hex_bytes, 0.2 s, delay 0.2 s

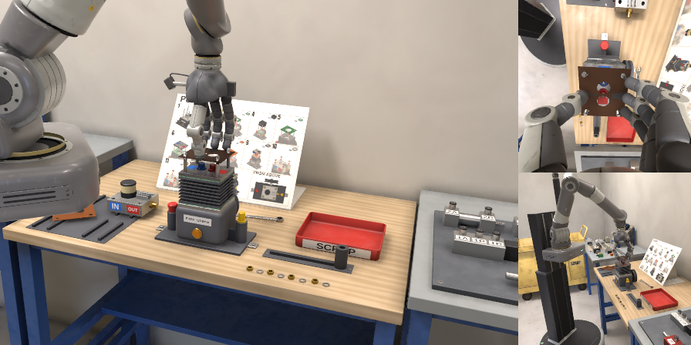R -105 339 1159, 1 100 2, 31 -2 95, 61, tips 0 -42 176, 30 42 178, 0 42 178, -30 42 178. Base. Camera 1354, 1 33 95, 100 -4 0

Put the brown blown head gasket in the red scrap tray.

6398D277E7FF7F49C2B2B800800800800800800800800800800800800800800800
